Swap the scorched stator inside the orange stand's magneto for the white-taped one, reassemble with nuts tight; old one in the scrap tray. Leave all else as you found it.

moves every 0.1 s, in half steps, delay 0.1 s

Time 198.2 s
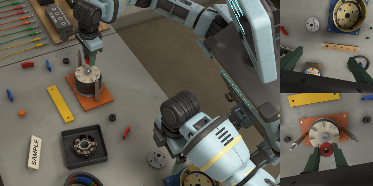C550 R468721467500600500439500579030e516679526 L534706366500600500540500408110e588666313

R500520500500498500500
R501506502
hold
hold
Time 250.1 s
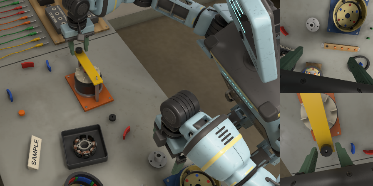C550 R459720484500600500430500429044e518679530 L534706366500600500540500408110e589665313

R500500500500386500500
R500500500502386499500e502500499
R500500500502388499500
R500500500501386497500
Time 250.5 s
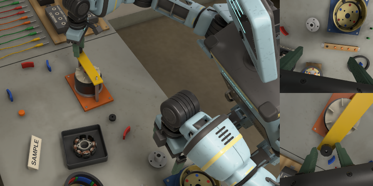C550 R459720484500600500497500400044e518680530 L534705366500600500540500408110e589665313

R500500500501386497500e500498500
R499500498500386500500
R500500500500386500500
R501502502502386499500e499502503
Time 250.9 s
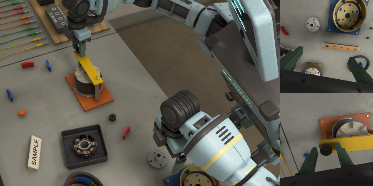C550 R459720484500600500574500432044e518680530 L534706366500600500540500408110e589664313

R500500500502386499500
R499500498500386500500
R499500498499386498500e500498500 Le500502500
R500500500502388499500
